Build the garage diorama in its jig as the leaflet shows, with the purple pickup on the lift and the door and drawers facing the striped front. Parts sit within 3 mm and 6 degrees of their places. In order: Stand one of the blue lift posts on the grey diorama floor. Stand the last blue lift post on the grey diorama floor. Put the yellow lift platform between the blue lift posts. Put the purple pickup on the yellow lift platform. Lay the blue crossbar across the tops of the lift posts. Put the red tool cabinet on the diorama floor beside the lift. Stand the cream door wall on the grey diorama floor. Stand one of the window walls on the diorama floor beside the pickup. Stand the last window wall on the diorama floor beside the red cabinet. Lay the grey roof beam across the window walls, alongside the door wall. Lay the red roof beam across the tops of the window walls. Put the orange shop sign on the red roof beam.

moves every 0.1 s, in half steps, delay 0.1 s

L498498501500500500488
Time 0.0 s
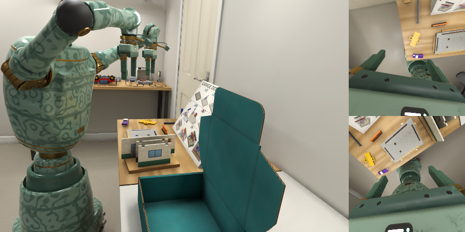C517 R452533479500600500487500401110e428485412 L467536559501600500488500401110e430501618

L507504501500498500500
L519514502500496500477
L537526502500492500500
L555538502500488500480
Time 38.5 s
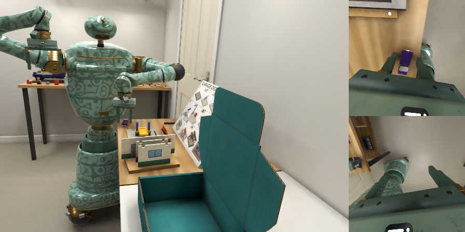C517 R353533503500600501409500459110e285500507 L438600527500600500400500494052e502532556

L499506503
hold
L500500500
L500500500500500500471
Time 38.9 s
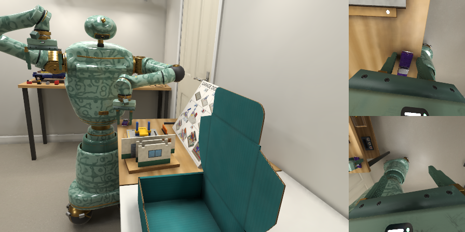C517 R353533503500600501409500459110e285500507 L438602527500600500400500494052e502533556

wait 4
L500498500500500500494
hold
hold
hold
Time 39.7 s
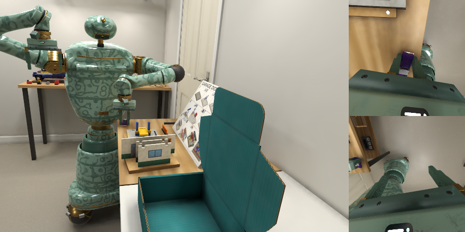C517 R353533503500600501409500459110e285500507 L438602527500600500400500494029e502533556

L499488503500502500500
L501476502500506500500
L504472498500514500500
L505474496500524500500
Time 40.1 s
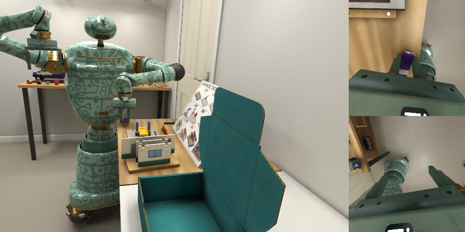C517 R353533503500600501409500459110e285500507 L438598527500600500400500499029e503530556

L507476492500532500500
L508478489500538500500
L509480487500538500500
L511484486500538500500
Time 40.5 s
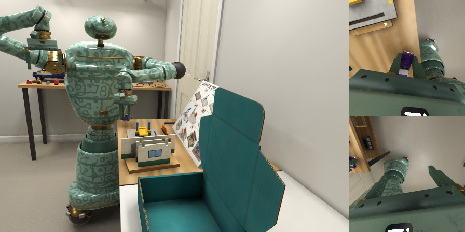C517 R353533503500600501409500459110e285500507 L440593525500600500403500526029e503529557

L512486488500538500500
L513486485498538501500
L513486485498538501500
L513488485500538500500e504512505
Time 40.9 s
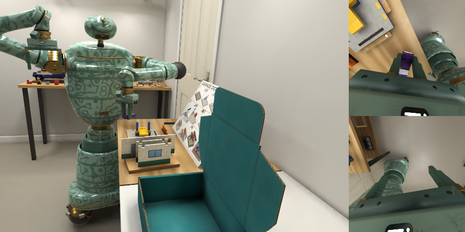C517 R353533503500600501409500459110e285500507 L442590522500600500415500553029e504529558

L513490485500536500500
L513488485500536500500
L514486484500538500500
L513488485500538500500
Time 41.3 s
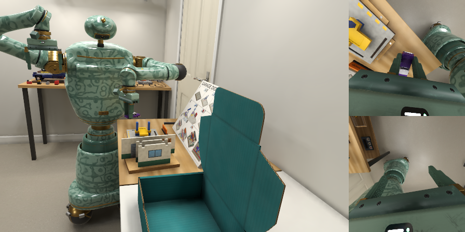C517 R353533503500600501409500459110e285500507 L446588518500600501433499575029e505531559

L513488485500538500500
L514488484497538499500
L514488484497538499500
L513488485500538500500
